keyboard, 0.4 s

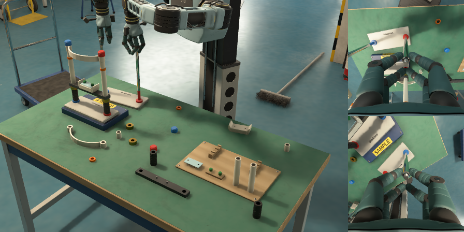R -325 762 1910, 0 100 0, -33 0 95, 8, tips 19 -12 130, 19 12 130, -19 5 128, -19 -7 129. L -179 762 1794, 1 100 0, 79 0 -62, 9, tips 19 12 131, 19 -13 131, -19 -6 128, -19 6 128. Base. Camera 1787, 0 52 85, 100 0 0

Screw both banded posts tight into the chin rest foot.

R> w1 q3 z5 thumb 0 -11 3 index 1 17 6 middle 0 10 3 ring 0 -11 3 L> d1 q4 z5 thumb 0 11 3 index -1 -17 6 middle 0 -8 2 ring 0 7 2
